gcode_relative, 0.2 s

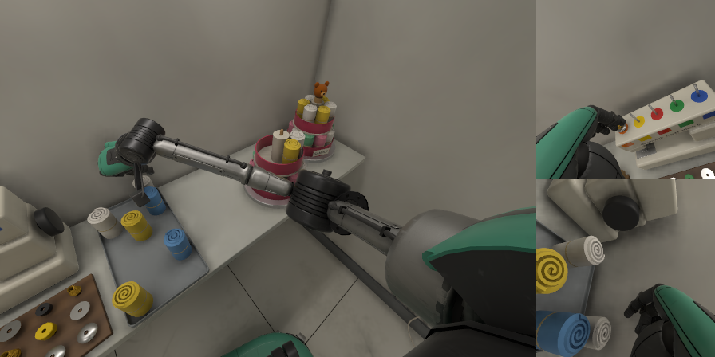R 620 115 121, 57 -14 -81, 25 97 0, 37, tips 15 11 125, 15 83 126, 6 43 74, -10 41 66, -21 39 60. L 353 418 340, 1 0 -100, -86 -51 -1, 96, tips 15 12 123, 21 -106 124, 4 -106 125, -13 -107 122, -28 -104 102. Base. Head -24 39. Camera 134 -34 513, 62 -32 -72, -40 -91 5

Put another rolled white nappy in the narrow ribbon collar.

T1 G91 G1 X0.0 Y1.3 Z-0.2 A-0.2 B-0.1 C0.2 S36.9
